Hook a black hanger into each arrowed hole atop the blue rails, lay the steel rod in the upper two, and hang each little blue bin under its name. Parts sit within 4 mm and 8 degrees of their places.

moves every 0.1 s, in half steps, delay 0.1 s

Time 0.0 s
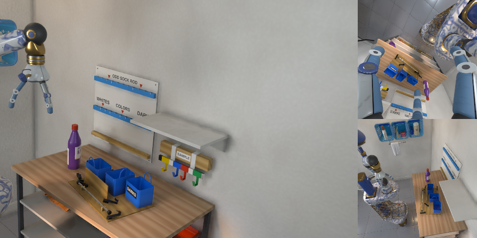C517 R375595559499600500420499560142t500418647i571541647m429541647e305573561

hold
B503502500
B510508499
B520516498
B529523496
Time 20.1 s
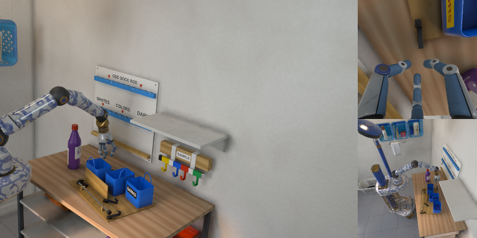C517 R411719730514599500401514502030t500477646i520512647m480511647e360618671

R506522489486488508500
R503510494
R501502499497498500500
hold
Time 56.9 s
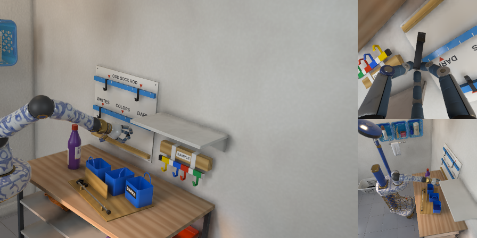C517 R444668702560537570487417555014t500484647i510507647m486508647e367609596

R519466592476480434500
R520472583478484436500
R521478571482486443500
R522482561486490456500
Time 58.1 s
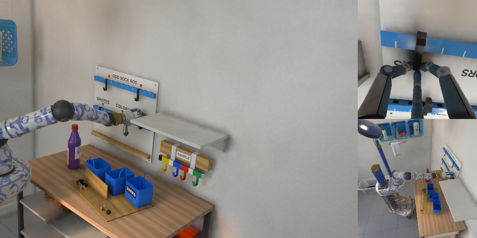C517 R457655738562513577431462562014t500484647i510507647m486508647e379619623

hold
hold
hold
R503508503499502499500
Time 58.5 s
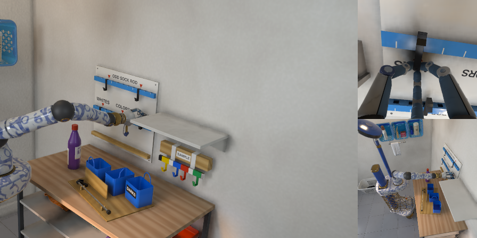C517 R457655737562513577431462562014t500484647i510507647m486508647e379619623

R505516506499504499500
R504518507e507514507
R501518501
R500516497
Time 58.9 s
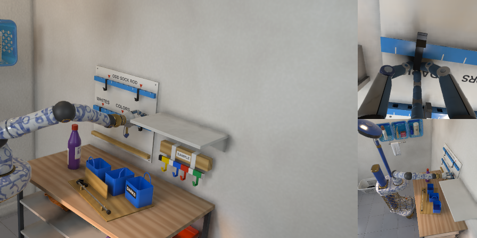C517 R457658738564513576432463563014t500484647i510507647m486508647e380621625

R500514500
R500510500
Rt500501500i501497500
Ri501496500
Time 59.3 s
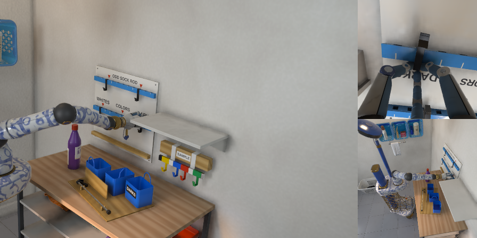C517 R457661738563513576432463563013t500484647i510508646m486508647e380623624

Rt500503499i501494500
R501500501t500504498i501492499
Rt500506497i500491498
Rt500507497i499491498
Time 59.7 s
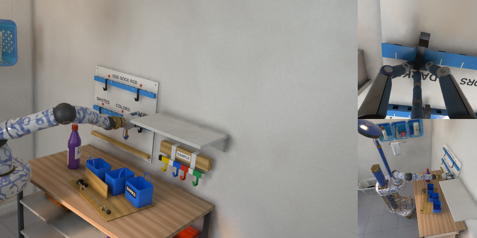C517 R457661738563513576432463563014t500483647i511507647m486508647e380623624

Rt500508496i498490497
Rt500506497i497494498
Rt500502499i499497499
R501498499t500499500i501500500
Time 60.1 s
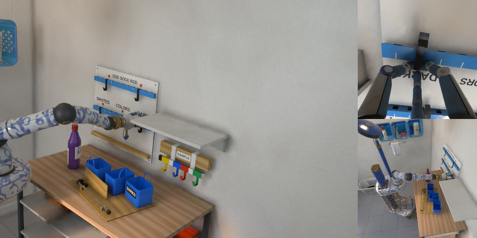C517 R457661738563513576432463563014t500484647i510508647m486508647e380623624

R500496500t500498500i502500500m499501500
R497496497t500498500i502500500m498501500
R488494484t500497500i503500500m497502500
R477490470t500495500i507503500m495503500
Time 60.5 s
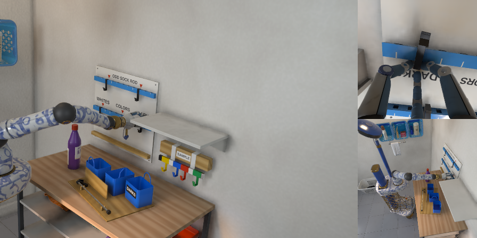C517 R457660737564513576432463563018t500481647i512509648m485508647e380622624

R465488454t500495500i509504499m495503500
R458488446t500497500i506503499e479466446
R458488446e478470444
R462490451i501500500e477474450
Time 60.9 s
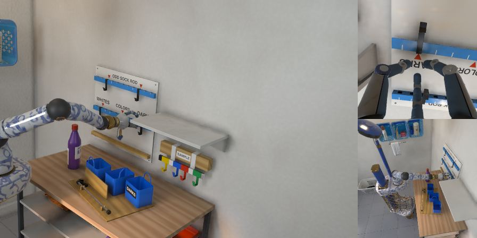C517 R449658727564513576432463563030t500476647i520512647m480511647e377616615

R471494464e483482464
R481496477i500499500e488488476
R490498490e496496487
hold
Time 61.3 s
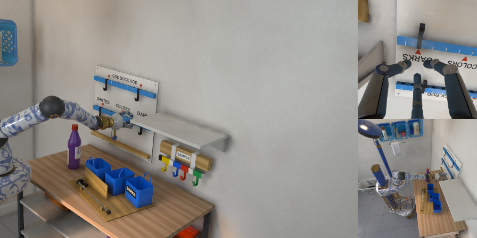C517 R443656720564513576432463563031t500476647i520512647m480512647e373611607

hold
R500500500
hold
R496504504499498501500
R485516517496496501500
R471534533490490501500e498488535
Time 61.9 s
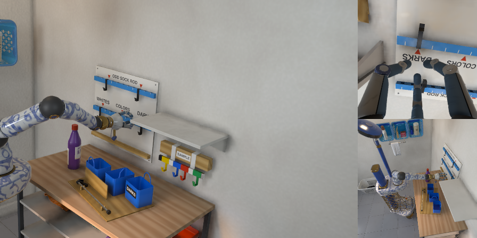C517 R443657721563513576432463563031t500476647i520511647m480512647e373611607

R455552545483486502500e493478554
R442562552480482502500e488474566
R431570555476480504500e481470579
R424574553472478502500e471464588
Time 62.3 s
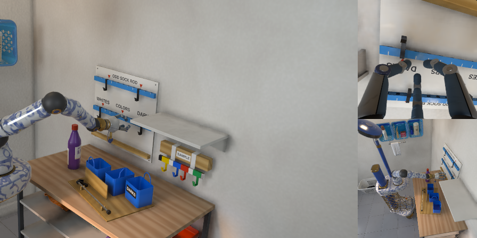C517 R434667730555522580426468559031t500476647i520511647m480512647e372608617

R421570544469478499500e461460592
R425560535468480498500e448458593
R431544526466482496500e435456589
R439526517466484493500e424454580
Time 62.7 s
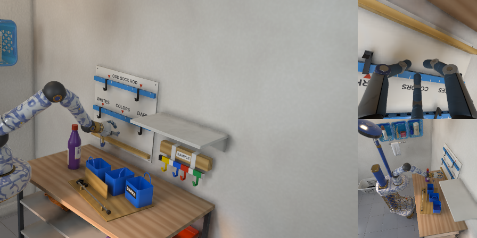C517 R417683739542539582417481552031t500476647i520511647m480512647e364600636

R452510501465488492500e415454567
R471498481461496493500e407454553
R493488455452510490500e406454534
R515480423445522489500e413458516
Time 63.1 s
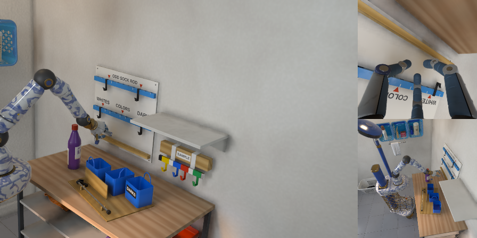C517 R407687739537558572412498547031t500476647i520511647m480512647e347591651

R527474403447532490500
R533470398452536490500
R527468406459534492500
R522466416466530493500
